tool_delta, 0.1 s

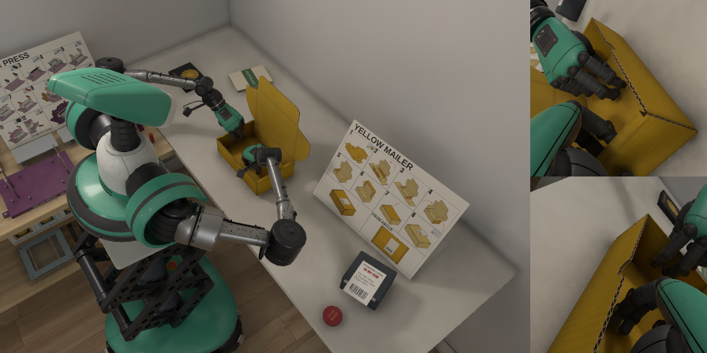R -47 1242 997, 10 99 12, -59 -4 81, 25, tips 14 29 123, 23 68 124, 6 70 125, -10 40 65, -22 39 58. L -118 1215 1129, 25 95 18, -59 0 81, 4, tips 15 -36 123, 23 -55 124, 1 -54 124, -10 -43 56, -22 -42 51. Base. Camera 2061, -1 79 61, 100 1 0

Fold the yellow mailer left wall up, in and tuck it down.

R502495515503500500506t502495501i500502501m500500500r500500500l500500500 L499499505500505499496t502477490i499511495m504514492r500500500l500500500 B500500500
